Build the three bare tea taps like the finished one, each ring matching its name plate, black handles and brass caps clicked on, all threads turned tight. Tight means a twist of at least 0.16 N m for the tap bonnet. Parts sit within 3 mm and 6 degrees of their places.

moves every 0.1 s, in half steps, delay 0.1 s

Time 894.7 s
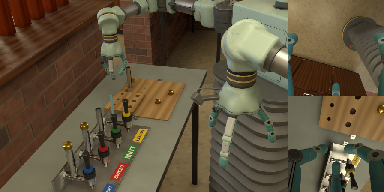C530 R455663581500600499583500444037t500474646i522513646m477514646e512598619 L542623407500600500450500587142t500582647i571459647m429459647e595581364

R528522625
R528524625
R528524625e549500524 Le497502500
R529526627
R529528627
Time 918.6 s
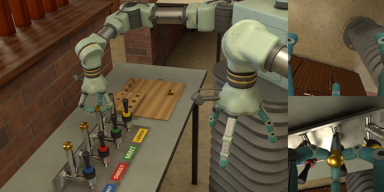C530 R444668516500600500590500543024t500479631i517509631m483509632e480599577 L542623407500600500450500587142t500582647i571459647m429459647e595580365

R503506500t500521485i473485475m526485475
R503512500
R503520500m527485475
R504528501
R504530501
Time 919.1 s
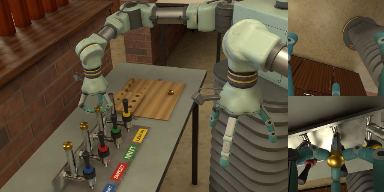C530 R444669516499600500590501543024t500480631i517510631m483510631e480599576 L542623407500600500450500587142t500582647i571459647m429459647e595580365

R503532503
hold
R504528501
R504518501
R504510501
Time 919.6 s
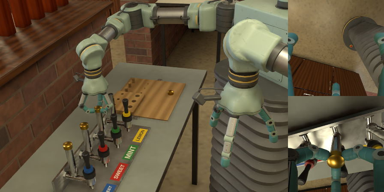C530 R444669516499600500590501543024t500480630i517510631m483510631e480600576 L542623407500600500450500587142t500582647i571459647m429459647e595580365

R503502503
R503498503
hold
R504498501
hold
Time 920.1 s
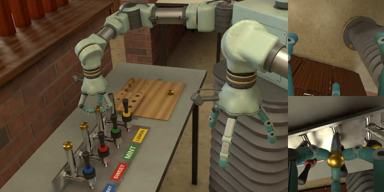C530 R444669516500600500590500543023t500480631i517510631m483510631e480599576 L541623407500600500450500587142t500582647i571459647m429459647e595580365

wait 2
R503492500t500519486i474485476m526485476
R503486500t500516490i478487482m522487482
R503482500t500513492i482489486m518490486
R503482500t500511494i484491489m516491489
Rt500509494i486492490m514492490
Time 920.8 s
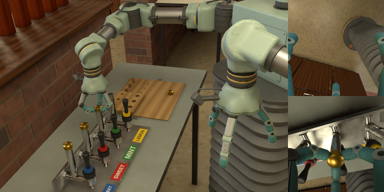C530 R444667516500600500590500543023t500480631i517510631m483509631e480599577 L541623407500600500450500587142t500582647i571459647m429459647e595580365

Rt500508495i487493491m513493491
Ri488493492m512494492
Rt500507496i489494493m511494493
hold
Rm510494494
R503504500i490494494m510495494
R504512501
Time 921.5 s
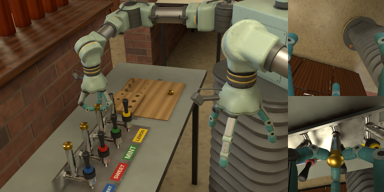C530 R444666516500600500590500543024t500479631i517509631m483509631e480598577 L542623407500600500450500587142t500582647i571459647m429459647e595580365

R504514501t500506497
R501510501
R501504501
hold
hold
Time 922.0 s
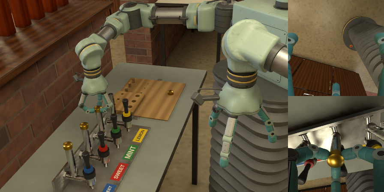C530 R444668516500600500590500543024t500479632i517509632m484509631e480599577 L542623407500600500450500587142t500582647i571459647m429459647e595580365

hold
R503500500t500505497i492496495m507496496
Rt500502499i497499499m503499499
R503498500t500499500i501500500m499500500
R504492501t500498500i502501500m498501500
R504476501t500496500i503501500m497501500
R506460505t500496500i503502500m497502500
R521450525t500493500i506504500m493504500
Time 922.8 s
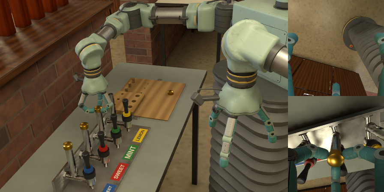C530 R444668516500600500590500543028t500477632i519510632m481510632e480599577 L542623407500600500450500587142t500582647i571459647m429459647e595580365

R541452550t500495501
R562466577i504503501m496503501
R573478594
R579490602
R582494605m499500500
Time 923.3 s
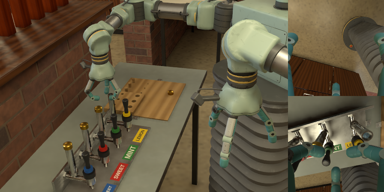C530 R452660527499600500590500543042t500470633i525514632m475514632e486595589 L542623407500600500450500587142t500582647i571459647m429459647e595580365

R584500604
R582504602
R582518600
R579532597
R578546595
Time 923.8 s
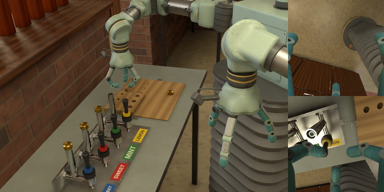C530 R469660549499600500590501543043t500470633i525514633m474514632e503596612 L542623407500600500450500587142t500582647i571459647m429459647e595580365

R575552595500502500500
R573554594
R575554593e601506554 Le496500502
R573554591
R573556591
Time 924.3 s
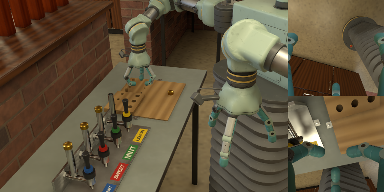C530 R484672570499600500591500542043t500470633i525514633m474514632e524598627 L542623407500600500450500587142t500582647i571459647m429459647e595580365

R573558591
R575558593e597496528 Le497502500
R573558591e595498521
R573558591e592496516
R572560590e581496513
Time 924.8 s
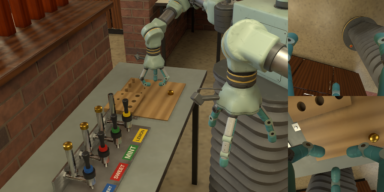C530 R499684590500600500591500542043t500470633i525514633m474514632e547598635 L542623407500600500450500587142t500582647i571459647m429459647e595580365

R573560588e577498509
R567558583500502500500e567502505
R559552572e555506503 Le497502500
R541546550e528512499
R525540529e507516498
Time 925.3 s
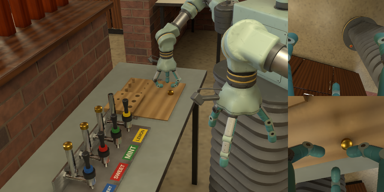C530 R513698609500600500591500542043t500470633i525514633m474514632e563597637 L542623407500600500450500587142t500582647i571459647m429459647e595581365

R512528511e496516499
hold
hold
hold
hold
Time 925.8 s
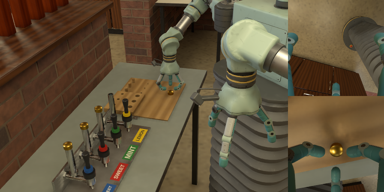C530 R516704613500600500591500541043t500470633i525514633m474514632e565599637 L541623407500600500450500587142t500582647i571459647m429459647e595581365

R503510500t500501500m501500500
R503526500
R503540500
R503542500
R503530500
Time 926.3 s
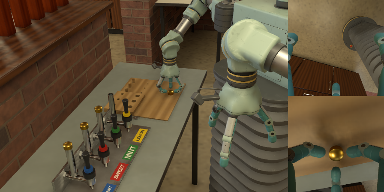C530 R516708613500600500591500541042t500471633i525514633m475514632e563601637 L542623407500600500450500587142t500582647i571459647m429459647e595581365

hold
hold
hold
Rt500505500i496498500m503498500
R501498499m504498500
Rt500505500i495497500m504498500
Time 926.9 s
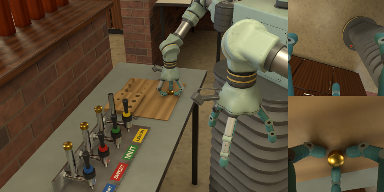C530 R516711613500600500591500541039t500473633i524514633m476514632e561604636 L542623407500600500450500587142t500582647i571459647m429459647e595581364

Rt500503500i496497500m504498500
Rt500503500i496497500m504498500
Ri496497500m504498500
Rt500503500i495498500m504497500
Rt500503500i499500500m500499500
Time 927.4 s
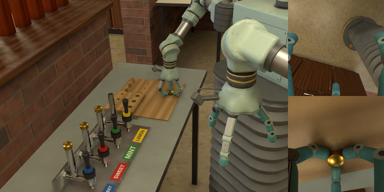C530 R516712613500600500591500541027t500478633i518510633m481511633e561604636 L542623407500600500450500587142t500582647i571459647m429459647e595581365

Rt500500499i497499498m502499498
Rt500503497i493496496m507497496
Rt500506496i489494493m511494493
Rt500507496i489494493m511494493
R501494499m510495494
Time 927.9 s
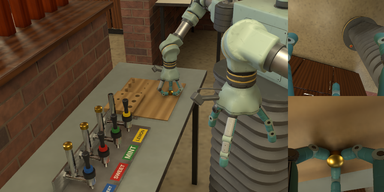C530 R516712613500600500591500541024t500479632i517509632m483510632e561604636 L541623407500600500450500587142t500582647i571459647m429459647e595581365

R497480494
R491462486i491495494
R474446467497500500500e489486500
R455438446496500502500e473490499
R436432428493498502500e453494497
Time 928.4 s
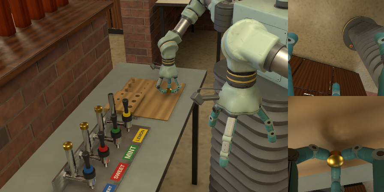C530 R513706609500600499591501541024t500479632i516509632m483510632e561602637 L542623407500600500450500587142t500582647i571459647m429459647e595581365

R426428419493498502500e439498495
R421426415492498503500
R421428412493500504500
R421428412493500504500
R421428412492500503500
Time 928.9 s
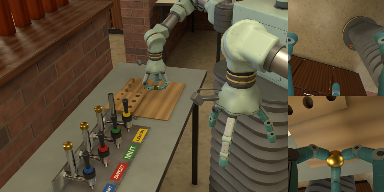C530 R497691592498600494591505542024t500479632i517509632m483510632e550601635 L541623407500600500450500587142t500582647i571459647m429459647e595581365

R421428412492500503500
R421430409492500503500
R421432409492500503500
R420434410492500503500
R420434410492498503500
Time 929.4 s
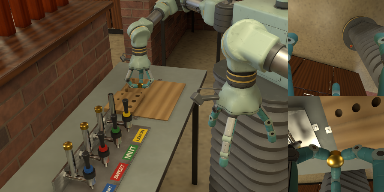C530 R480677572496599488591509542024t500479632i517509632m483510632e531600630 L541623407500600500450500587142t500582647i571459647m429459647e595581365

R418434409492498503500
R417436408493498504500
R418440409493500504500
R424448414493500504500e415476436 Le496500502
R434460424494500503500
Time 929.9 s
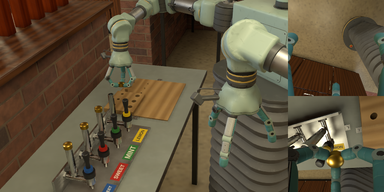C530 R462664553494598482590513542024t500479632i516509632m483510632e511597619 L541623407500600500450500587142t500582647i571459647m429459647e595581365

R453482445494500503500
R474504467
R491512486
hold
R503500500
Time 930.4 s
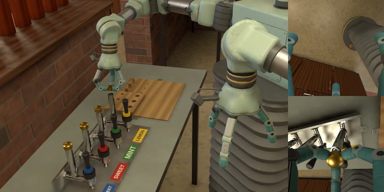C530 R453662543493598480590515541024t500479632i516509632m483510632e501595610 L541623407500600500450500587142t500582647i571459647m429459647e595581364

hold
Ri491494494
R503498500
R503508500
R503518500
R504520501
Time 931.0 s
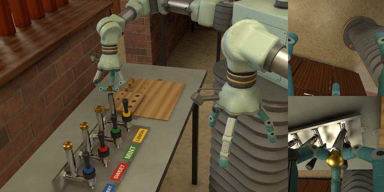C530 R453663543493598480590515541024t500479632i517509632m483510632e501595610 L542623407500600500450500587142t500582647i571459647m429459647e595581364

R503516500
hold
R503500497
R501498493
R501498490501500499500
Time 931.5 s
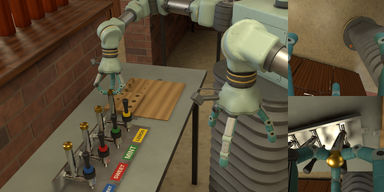C530 R453666543493598480590515541024t500479632i517509632m483510632e501596610 L542623407500600500450500587142t500582647i571459647m429459647e595581364

R500498492510500495500
R500498494521500492500
R500500497531500491500
R501502496534500488500
R503504497525500491500
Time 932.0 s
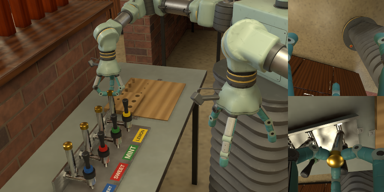C530 R453667542497600491590506543024t500479632i517509632m483510632e496595605 L542623407500600500450500587142t500582647i571459647m429459647e595581364

R503504500
R504502501
R503500503
hold
hold
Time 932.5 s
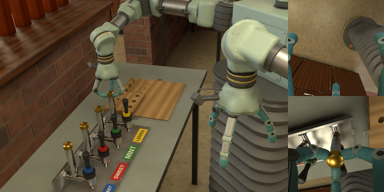C530 R453668542500600500590500543024t500479632i517509632m483510632e492594599 L542623407500600500450500587142t500582647i571459647m429459647e595581364

hold
Rt500509495i487493491m512493492
R503502500t500516490i479488483m521488484
R503506500t500521485i473485474m527485475
R504512501
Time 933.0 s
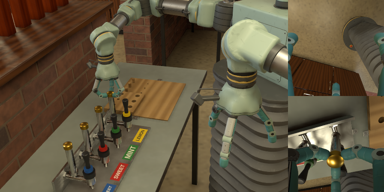C530 R453668542500600500590500543023t500480632i517509632m483510631e492594599 L542623407500600500450500587142t500582647i571459647m429459647e595581364

R504520501m527484475
R504528501
R504530501i472485474m527484475
R504530501
R503530503
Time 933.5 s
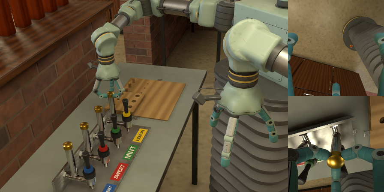C530 R453669542499600499590501543024t500480631i517509631m483510631e492594599 L542623407500600500450500587142t500582647i571459647m429459647e595581364

R503528503
R503518503
R504508504
R504502504
R503498503
R504496501
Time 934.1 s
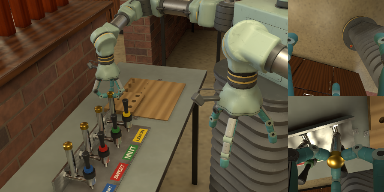C530 R453669542500600500590500543023t500480631i517509631m483510631e492594599 L542623407500600500450500587142t500582647i571459647m429459647e595581364

hold
hold
hold
hold
R503498500
hold
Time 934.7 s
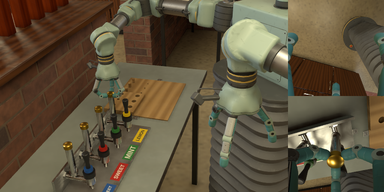C530 R453669542500600500590500543023t500480631i516509632m483510631e492594599 L542623407500600500450500587142t500582647i571459647m429459647e595581364

hold
R501500501
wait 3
R504494501t500518488i476486479m525486479
R504488501t500514491i480488484m521489484
R503484500t500512493i483490487m518490488
R503482500t500510494i484491489m516492490
Rt500509495i486492490m514492491
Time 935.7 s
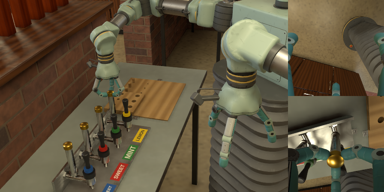C530 R453667542500600500590500543023t500480632i517509632m483510632e493594600 L541623407500600500450500587142t500582647i571459647m429459647e595581364

R503492500t500508495i487493491m513493491
Rm512494492
Rt500507496i488494492
Ri489494493m511494493
hold
R503504500i489495493m510495494
R503512500
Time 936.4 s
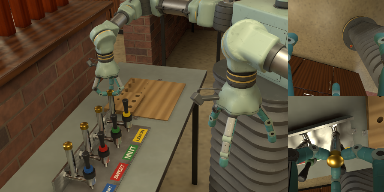C530 R453667542500600500590500543023t500479632i517508632m483510632e493593600 L541623407500600500450500587142t500582647i571459647m429459647e595581364

R503514500
R503510500
hold
hold
hold
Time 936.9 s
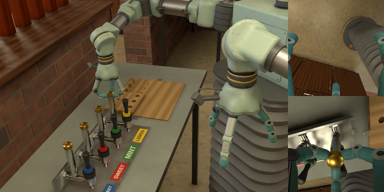C530 R453669542500600500590500543023t500479632i517509632m483510632e492594599 L542623407500600500450500587142t500582647i571459647m429459647e595581364

hold
Rt500503498i495497497m505497497
R504500501t500500501i499500500m501500500
R504498501t500498500i501501500m499501500
R504494501t500497500i502501500m498501500
R504480501t500496500i503502500m497502500e498486496
R506462500t500492501i508505500m493504500
R522442491t500493500
R545432485t500496500
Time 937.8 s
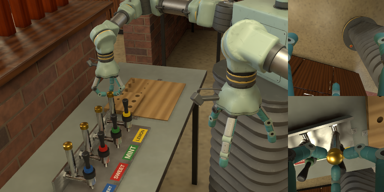C530 R453665542500600500590500543036t500473632i522512632m478513632e493592600 L541623407500600500450500587142t500582647i571459647m429459647e595581364

R569428474t500499500i502502501m498502501
R584428469
R592430466
R597432465
R597434465
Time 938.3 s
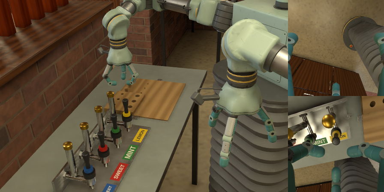C530 R468651537500600500590501543044t500470632i526515633m474515633e495588602 L542623407500600500450500587142t500582647i571459647m429459647e595581364

R597438465
R591444468
R581454472
R557478480
R534502488
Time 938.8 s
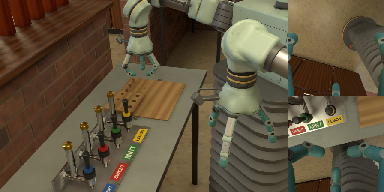C530 R487639530499600500590501543044t500470632i526515633m474515633e494584601 L542623407500600500450500587142t500582647i571459647m429459647e595581365

R515514495
hold
hold
hold
hold
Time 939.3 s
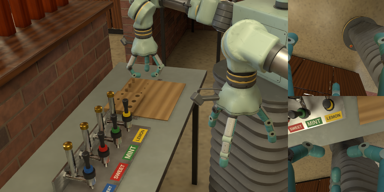C530 R490641529500600500590500543044t500470632i526515633m474515633e494584600 L541623407500600500450500587142t500582647i571459647m429459647e595581365

hold
hold
hold
hold
hold
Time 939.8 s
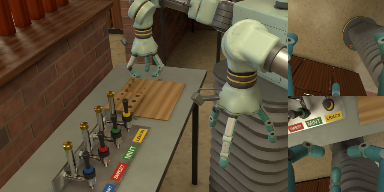C530 R490641529500600500590500543044t500470632i526515633m474515633e494584600 L542623407500600500450500587142t500582647i571459647m429459647e595581364

hold
hold
hold
hold
hold
